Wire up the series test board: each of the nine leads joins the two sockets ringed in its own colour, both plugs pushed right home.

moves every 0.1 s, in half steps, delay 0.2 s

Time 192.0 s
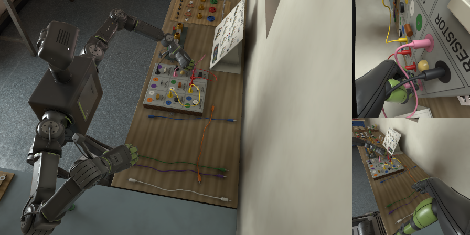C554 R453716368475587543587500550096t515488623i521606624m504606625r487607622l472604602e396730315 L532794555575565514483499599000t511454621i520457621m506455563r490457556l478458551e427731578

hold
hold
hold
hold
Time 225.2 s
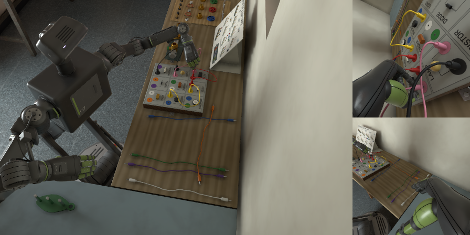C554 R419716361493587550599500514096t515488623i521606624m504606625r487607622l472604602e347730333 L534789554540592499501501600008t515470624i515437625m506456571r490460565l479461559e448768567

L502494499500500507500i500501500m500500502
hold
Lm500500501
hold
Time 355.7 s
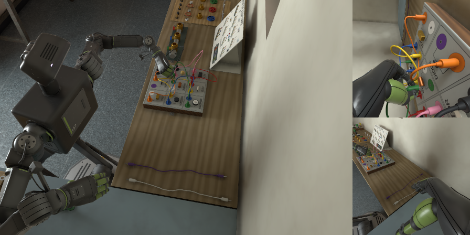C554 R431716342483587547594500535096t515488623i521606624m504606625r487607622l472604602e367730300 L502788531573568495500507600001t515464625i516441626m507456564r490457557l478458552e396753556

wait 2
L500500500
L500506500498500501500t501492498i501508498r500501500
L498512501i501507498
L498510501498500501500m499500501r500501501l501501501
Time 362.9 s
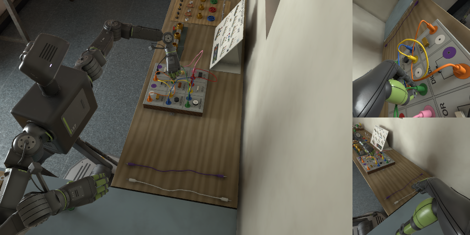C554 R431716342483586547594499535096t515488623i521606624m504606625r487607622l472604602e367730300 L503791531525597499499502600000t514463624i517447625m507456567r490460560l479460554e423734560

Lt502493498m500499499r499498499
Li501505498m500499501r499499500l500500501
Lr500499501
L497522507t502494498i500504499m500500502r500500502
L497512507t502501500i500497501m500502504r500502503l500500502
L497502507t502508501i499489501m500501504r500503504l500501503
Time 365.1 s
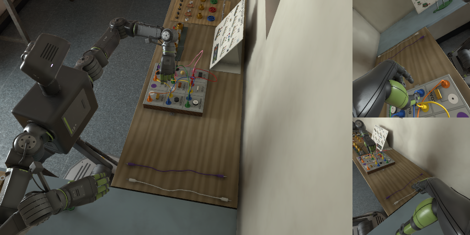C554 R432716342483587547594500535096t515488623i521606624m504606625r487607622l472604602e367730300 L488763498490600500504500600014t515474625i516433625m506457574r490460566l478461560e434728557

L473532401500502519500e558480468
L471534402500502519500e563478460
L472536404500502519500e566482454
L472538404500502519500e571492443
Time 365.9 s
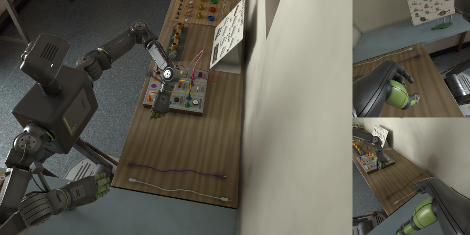C554 R432716342483587547594500535096t515488623i521606624m504606625r487607622l472604602e367730300 L475778454460592503509500600014t515474625i516433625m506457574r490460566l478461560e462721539

L469540406500502519500e557524410
L470540408500502519500e548530408
L471540412502502518500e540538406
L470540419501502516500e530542413
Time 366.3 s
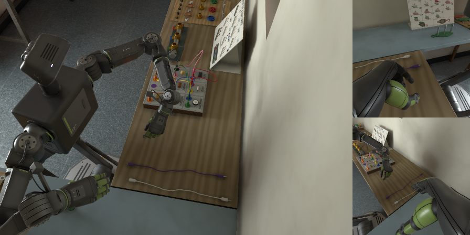C554 R432716342483586547594500535096t515488623i521606624m504606625r487607622l472604602e367730300 L468787432446584506511500599014t515474625i516433625m506457574r490460566l478461560e476724520

L471536428500502514500e518554427
L475532442501502513500e509554443
L478530455502500511500
L480524465500500507500
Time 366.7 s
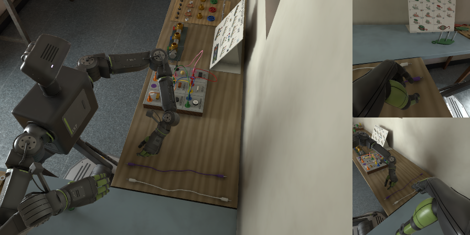C554 R432716341483586547594500535096t515488623i521606624m504606625r487607622l472604602e367730300 L462795414436576508513500599014t515474625i516433625m506457574r490460566l478461560e484734501

L484518475499500506500e497538476
L490512485499500503500e496532486
hold
L499498503500500500500
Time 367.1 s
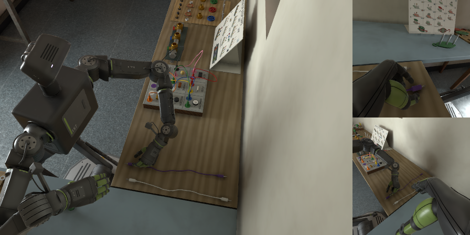C554 R432717341483586547594500535096t515488623i521606624m504606625r487607622l472604602e367730300 L458801405430571509514500599014t515474625i516433625m506457574r490460566l478461560e484742493

hold
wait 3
L500498504
L499498506
hold
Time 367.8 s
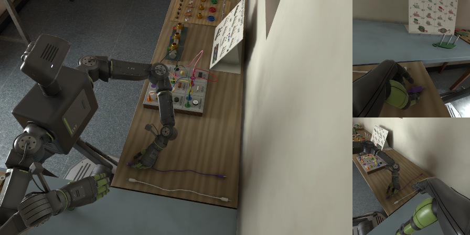C554 R432717342483586547594500535096t515488623i521606624m504606625r487607622l472604602e367730300 L458802404430571510514500599014t515474625i516433625m506457574r490460566l478461560e484744492

hold
hold
L493504500
L485512498
L482518497500498500500
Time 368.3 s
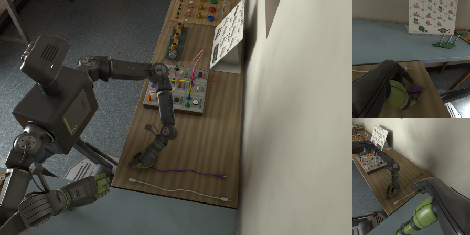C554 R432717342483586547594500535096t515488623i521606624m504606625r487607622l472604602e367730300 L458802405430571510514500599014t515474625i516433625m506457574r490460566l478461560e484744493

L485520498
L490516499
L496512500
hold
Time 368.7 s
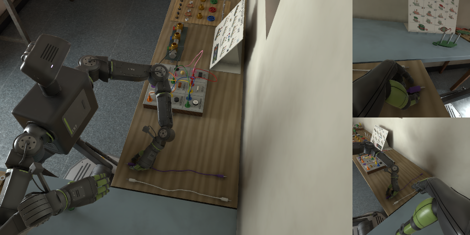C554 R432717342483586547594500535096t515488623i521606624m504606625r487607622l472604602e367730300 L454805404430571509513500599014t515474625i516433625m506457574r490460566l478461560e483746492

hold
L498504504503500498500t499494500i500504500
L495504503505500497500
Lt499494500
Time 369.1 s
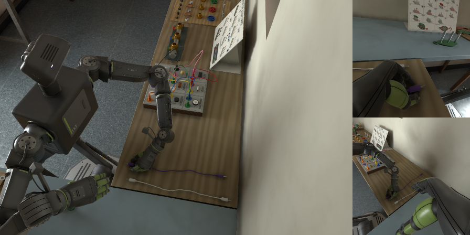C554 R432717342483586547594500535096t515488623i521606624m504606625r487607622l472604602e367730300 L454807403430571510513499599013t516473625i516433625m506457574r490460566l478461560e483747491

Lt499495500i500505500
Lt499495500
Lt499494500i500505500
Lt499494499i500507499
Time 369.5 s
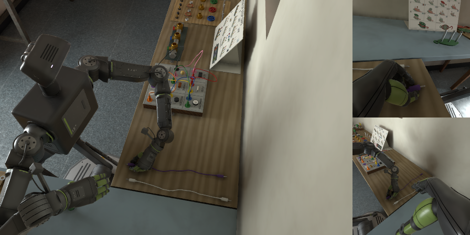C554 R432717341483586547594500535096t515488623i521606624m504606625r487607622l472604602e367730300 L454807403431571510513498599006t516467625i516436626m506457574r490460566l478461560e483746491

Lt499494499i500507499
L497502507t499497499i500504499
L497498507t500493498i501508498m500500499r500500499l501499499
L499492506t500489496i501512496m500500497r500500497l501500497
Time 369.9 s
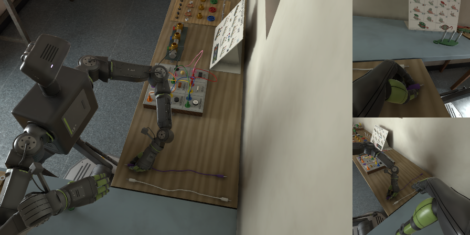C554 R432717342483586547594500535096t515488623i521606624m504606625r487607622l472604602e367730300 L454807403431571510513498599001t516463625i516438626m506457574r490460566l478461560e483746491

L498486504t501488496i502514496l501500497
L498478501t501492497i501509497m500500497r500500497l501500497
L498474501t501495498i501506498m500500497r500500497l500500497
L499482503t501494498m500500497r500500497
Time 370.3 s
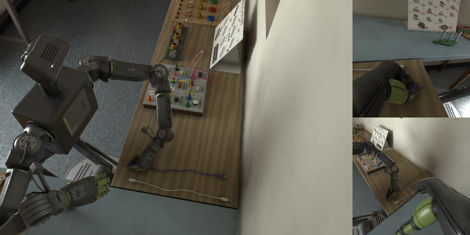C554 R432717342483586547594500535096t515488623i521606624m504606625r487607622l472604602e368730300 L454805404431571511513498599000t515462625i516439626m507457572r490460563l479461557e483745491

L499492503m500500497r500499498l500499498
Le501496494
hold
hold
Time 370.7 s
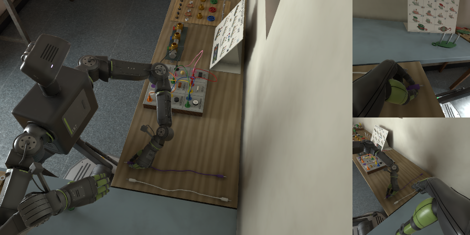C554 R432717342483586547594500535096t515488623i521606624m504606625r487607622l472604602e367730300 L454802404431571511513498599000t515463624i516439626m507456568r490459560l479460554e484744492

hold
L501480509499502498500t501491498i501508498m500499499r499499499
L502462518498502494500m500499498l500499499
L506450532497502488500m500499498r500499498
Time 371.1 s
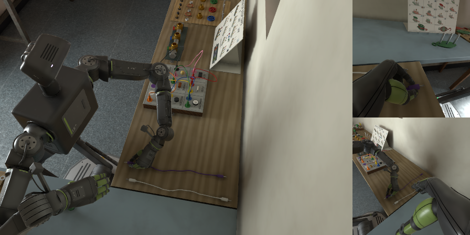C554 R432717342483586547594500535096t515488623i521606624m504606625r487607622l472604602e367730300 L454802404431571511513497599000t515463624i516439626m507456567r490459560l479460554e484743492

L510444546497504483500i501509497m500500498r500499498l500499499e499442548
L523440563495506477500t501491497i501510497l500500499
L535442575496508474500t502489496i502511496m500500498r500499498l500500499
L544446581495508473500t502487495i502513496l500500499
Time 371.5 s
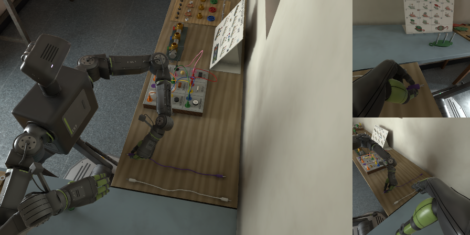C554 R432717342483586547594500535096t515488623i521606624m504606625r487607622l472604602e367730300 L456791411439579511516498599000t515462625i516439626m507455565r490458558l478459553e484734499

L549450581495508473500t502485494i502514495e470460573
L551452581495508473500t502484494i502516494e464464575
L551452581495508473500t502483494i503518494e461474570
L550454582493508474500e455482571
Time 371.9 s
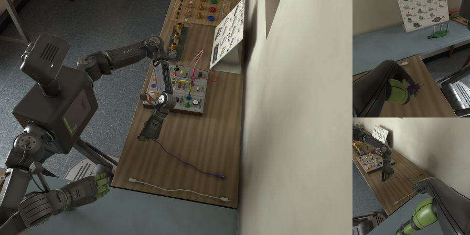C554 R432716342483586547594500535096t515488623i521606624m504606625r487607622l472604602e367730300 L467780429458590510521498598000t516462624i515439626m507455563r490457556l478459551e478724516

L550456582493508474500
L551456584492508472500
L551456584492508472500
L546458584492508472500
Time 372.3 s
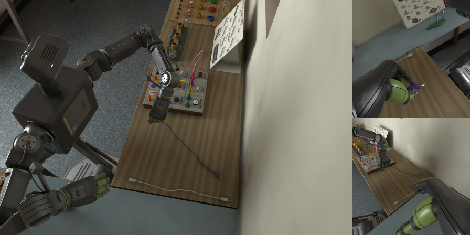C554 R432717342483586547594500535096t515488623i521606624m504606625r487607622l472604602e367730300 L478770447478597507526499597000t516462624i515439626m507455563r490457556l478459551e468720532

L543458587493508474500
L536458591493508474500
L528460596490508473500
L515464599490506473500
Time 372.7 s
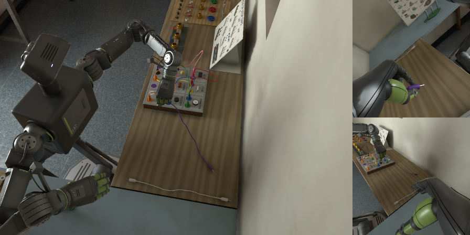C554 R432716342483586547594500535096t515488623i521606624m504606625r487607622l472604602e367730300 L489762466500600501531499595000t516462624i515439626m507455563r490457556l478459551e456721544

L501468603490506473500
L480476600490508473500
L460486598490508473500t502485495i503515495l500499499e396540537
L443500590491508475500t502484494i503516494e389550530
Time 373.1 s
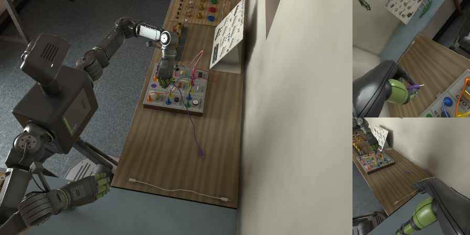C554 R432716342483586547594500535096t515488623i521606624m504606625r487607622l472604602e367730300 L492754488521598492536500593000t516462624i515439626m507455563r490457556l478459551e440725554

L436518586489508476500t502483493i503517493e380558519
L440542578489508476500e378558506
L452562570489508476500e385556494
L466576562488508477500t502485495i502515495e403552485
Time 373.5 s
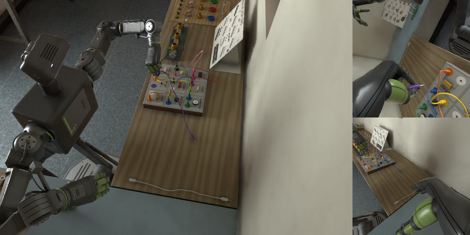C554 R431716342483587547594500535096t515488623i521606624m504606625r487607622l472604602e368730300 L480756507539590483541500591000t516462624i516440625m507455563r490457556l478458551e415735561

L478582552488506477500t502484494i502516494e423548480
L488580541489506479500t502489496i501511496e442542480
L493574530491506482500t502487496i501513496e462536481
L496562524493506485500t502485495i502515495
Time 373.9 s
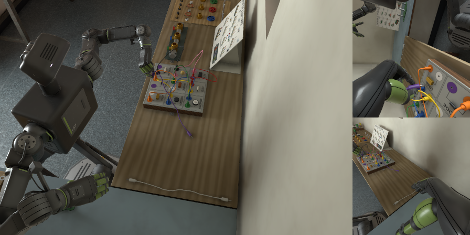C554 R431716342483587547594500535096t515488623i521606624m504606625r487607622l472604602e367730300 L474773519554579472546500589000t516462624i517439625m507455563r490457556l478458551e393747558

L499550517494504487500t501490497i501510497m500500499
L500540512496502490500t501493498i501509498
L501528509496502493500
L500514504m500500501l501501501
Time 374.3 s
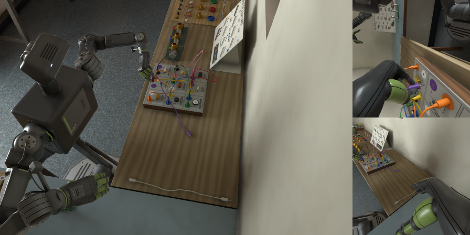C554 R431716342483587547594500535096t515488623i521606624m504606625r487607622l472604602e367730300 L473787524562570466549499587000t516462624i516439626m507455562r490457556l478458551e386755553

L501504502t501492497
hold
hold
hold
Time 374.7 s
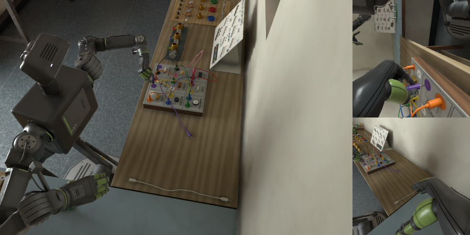C554 R431716342483587547594500535096t515488623i521606624m504606625r487607622l472604602e367730300 L473789525563569464549500587000t516462624i516439626m507455563r490457556l478459551e386756553

hold
L501498497
L502498496
hold
hold
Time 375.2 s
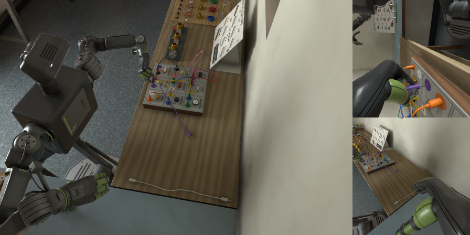C554 R431716342483587547594500535096t515488623i521606624m504606625r487607622l472604602e367730300 L473789524563569464549500587000t516462624i516439626m507455563r490457556l478459551e386756553

hold
L501504502494500499500
L501508502489500498500
L501508502490500499500
L503506501
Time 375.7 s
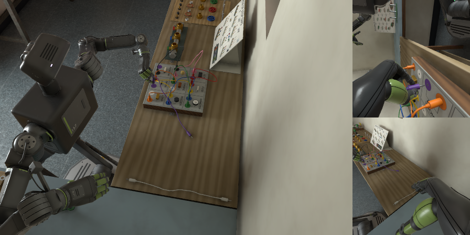C554 R431716342483587547594500535096t515488623i521606624m504606625r487607622l472604602e367730300 L474789524563568463549501587000t516462624i516439626m507455563r490457556l478459551e386757553

hold
hold
hold
hold
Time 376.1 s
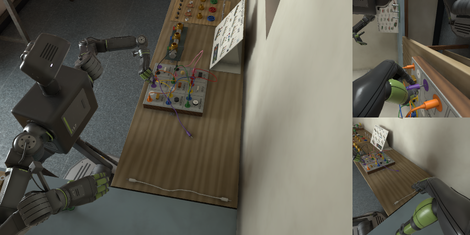C554 R431716342483587547594500535096t515488623i521606624m504606625r487607622l472604602e367730300 L474790524563566460549505587000t516462624i516439626m507455563r490457556l478459551e386758552

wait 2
L500500500497500499500
L498504501496502498500t501493498i501508497m500500501r500501501
L498504501i501507497l500500501
L500504500499500498500m500500502
Lt501494498r500500501
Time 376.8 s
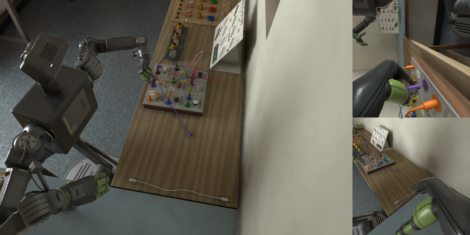C554 R431716342483587547594500535096t515488623i521606624m504606625r487607622l472604602e367730300 L474791525564565459550505586000t516463624i516439626m507455564r490458557l478459552e386759552

L501502497l501500501
L501502497
L502502499
L501502502
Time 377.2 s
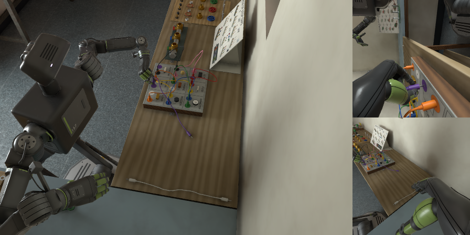C554 R431716342483587547594500535096t515488623i521606624m504606625r487607622l472604602e367730300 L474792524564565459550505586001t516463624i516439625m507455565r490458558l479459553e386759552

L498500501
L497500499
L499502498i500506499m500500501r500500501l500501501
hold
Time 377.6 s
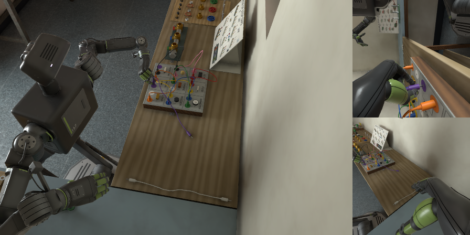C554 R431716342483587547594500535096t515488623i521606624m504606625r487607622l472604602e367730300 L473792525564565459550505586001t515463624i516439625m507455565r490458558l479459553e386759552

L502500499
Li501507498
Lt502492498i501509497r500500499l500499499
Lt502494499i501507498
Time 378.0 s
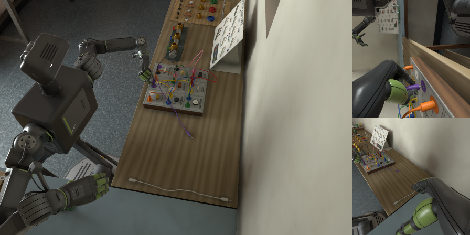C554 R431716342483587547594500535096t515488623i521606624m504606625r487607622l472604602e367730300 L473792525564565459550505586001t515463624i515439626m507455566r490458559l478460554e386759552

Li501506498
Ll501500501
Lr500500501
L502502499
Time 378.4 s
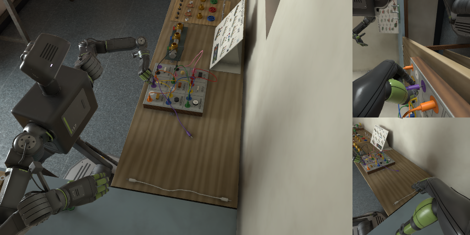C554 R431716342483587547594500535096t515488623i521606624m504606625r487607622l472604602e367730300 L473792525564565459550505586001t515463625i515439625m507455566r490458558l478459553e386759552

hold
Lt503493498
Lt503492498i501508498r499500499l500500499
Lt503490497i501509497m500500499r499500498
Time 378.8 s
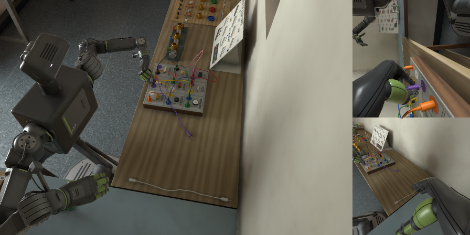C554 R431716342483587547594500535096t515488623i521606624m504606625r487607622l472604602e367730300 L473792525564565459550505586001t515463625i516439625m507455566r490458559l479459554e386759552

Lt503489497i501510497m500500498l500500498
Lt504488496i502512496m500500497r500499498
Lt504487496
L502502499503500498500i502513496l500499499
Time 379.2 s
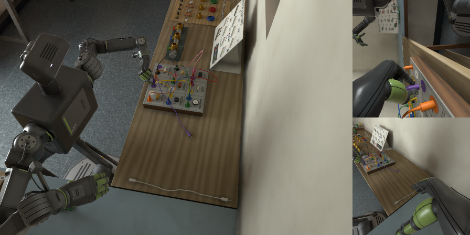C554 R431716342483587547594500535096t515488623i521606624m504606625r487607622l472604602e367730300 L474792525564565459550505586000t515462625i515439625m507455564r490458557l478459552e386759552

L502504499510500496500
L500504500510500496500r500500499
L500506500505500497500
L503508501
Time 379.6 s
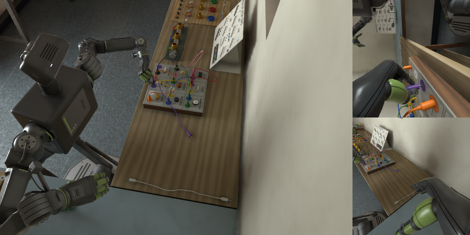C554 R431716342483587547594500535096t515488623i521606624m504606625r487607622l472604602e367730300 L474793525565565461550501586000t515462625i515439625m507455563r490457556l478458551e385759552

hold
hold
L504506502t503486495i502515495
L504508502t504485494i503516494
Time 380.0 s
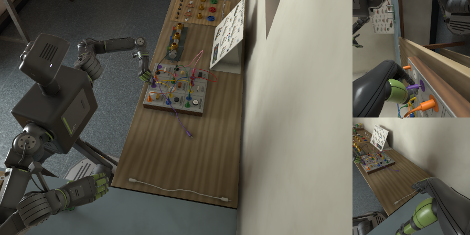C554 R431716342483587547594500535096t515488623i521606624m504606625r487607622l472604602e367730300 L473793525566564462550499586000t515462625i515439625m507455563r490457556l478458551e385759551

hold
L503506501
hold
hold
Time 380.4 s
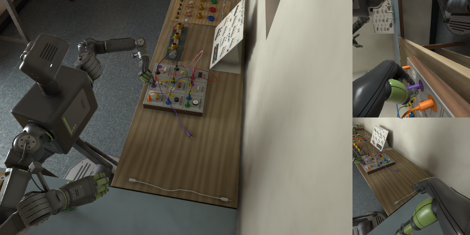C554 R431716342483587547594500535096t515488623i521606624m504606625r487607622l472604602e367730300 L474794525566565462550499586000t516462624i516440625m507455563r490457556l478458551e385759551

L503496498510500515500t501488496i501512496
L507488496518500529500t500496499i500504499
L508484495519500533500t500501500i500499500
L507480493519500533500t500503500i500497500
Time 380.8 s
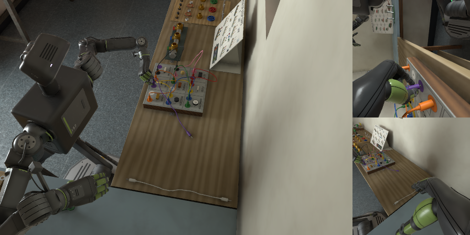C554 R431716342483587547594500535096t515488623i521606624m504606625r487607622l472604602e367730300 L474794525561571465550499586000t517462624i516440625m507455563r490457556l478458551e386757553

L508476490519500533500i500497500
L507476489519498533500
L506480491519498533500t500501500i500501500
L507486493516500530500
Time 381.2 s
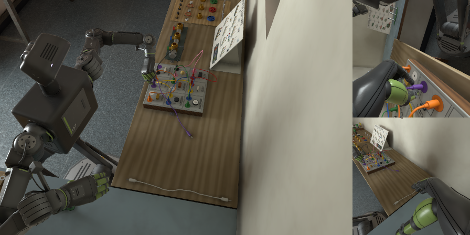C554 R431716342483587547594500535096t515488623i521606624m504606625r487607622l472604602e367730300 L474790524540588476550500586004t517465625i515436625m507455563r490457556l478458551e396747558

L504492495512500519500t499503500m500500502r500501502l500501502
Lm500500504r500501504
Lt499503500m500503506r500503505l501502505
Lm499501507r500501506l501501503
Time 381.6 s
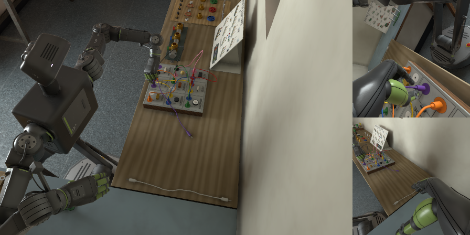C554 R432716342483587547594500535096t515488623i521606624m504606625r487607622l472604602e367730300 L475788523523596486550501587006t516467625i516437625m507456564r490458557l478459552e407739561

Lt499501500m499500504l501502503
Lm499499504r500499503l501501503
L502498499501500502500t499494500i500505500m500499504r500500503l500501504
L501498497502500506500
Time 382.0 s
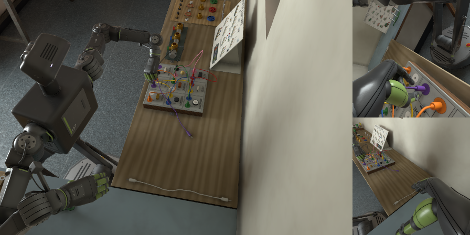C554 R431716342483587547594500535096t515488623i521606624m504606625r487607622l472604602e367730300 L475788523524596486550500587007t515469625i516437625m506457571r490459563l479461556e407739561

L501500497502500506500t500494500i500505500m500500501
L502500499502500503500t501496499i501504499l501499500
Lt501491497i502510497m500500498r500500498l501499498
L500500500t502485495i503515495m500500497r500500497l501500497
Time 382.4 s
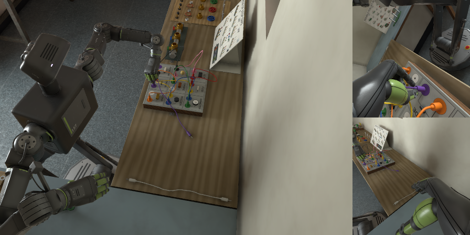C554 R431716342483587547594500535096t515488623i521606624m504606625r487607622l472604602e367730300 L475788523520597487550501587000t515463625i516443626m506456574r490459566l478461560e409739561

L498504501t502483494i503516494m500500497r500500497l501500497
L499510503i502516493m500500497r500500497l501500497e499510498
L499518503t501486495i501514494m500500497r500500497e497506499
L500522504t500488496i501512496m500500497r500500497l500500498e500502500
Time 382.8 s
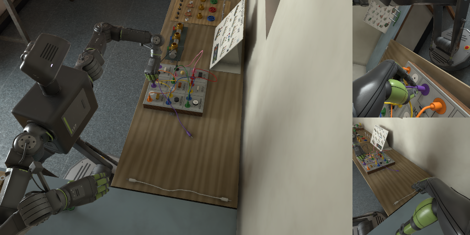C554 R431716342483587547594500535096t515488623i521606624m504606625r487607622l472604602e367730300 L475789523520597487550501587000t516461624i518445625m506456571r490460563l479461557e409738561

L500526504t501490496i502510496m500500497r500500497l500500498
L500530504t502491497i502510497m500500497l500500498
L500532504t503492497i502508497m500500497r500499497l500499498
L500532504t503493498i501506498r500499499
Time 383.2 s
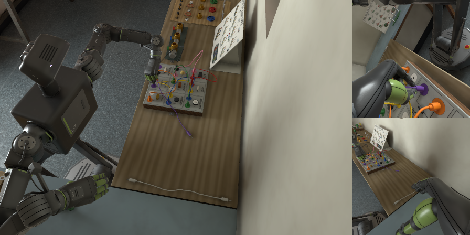C554 R431716342483587547594500535096t515488623i521606624m504606625r487607622l472604602e368730300 L475790523521597487550501587000t513461624i516445625m506456567r490460559l479461554e409739561

Lr499498500l500499500
Lm500500501r499499502l500500502
L503526505i501505499m500500502r500500502
Lm500500503l500500502
Lr500500501
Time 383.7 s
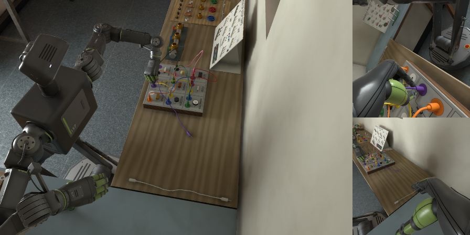C554 R431716342483586547594499535096t515488623i521606624m504606625r487607622l472604602e368730300 L475791523521597487550501587000t513463624i516446624m506456566r490458559l478460554e409739561

L502520503t503494499i501504499m500500502r500500501
L500508504t503501500i500497500m500500502r500500502l501501502
L500498504t502508501i498490501m500500505r500500503l501501504
L502490503t502510501i498488501m500500505r500499503
L497478502t501509500i499489500r500500502l500500502
